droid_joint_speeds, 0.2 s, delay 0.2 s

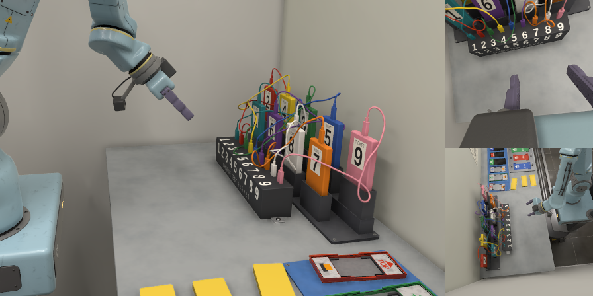R joints 11 22 58 141 -119 53 119, 429 188 1000, 67 0 -74, 0 -100 0, 72. Torso joints 522. Base. Camera 254 -732 1212, 27 91 -31, 96 -27 3

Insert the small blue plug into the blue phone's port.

[0.00, 0.00, 0.00, 0.00, 0.00, 0.00, 0.00, 0.01, 0.000, 0.000, 0.000, 0.00]
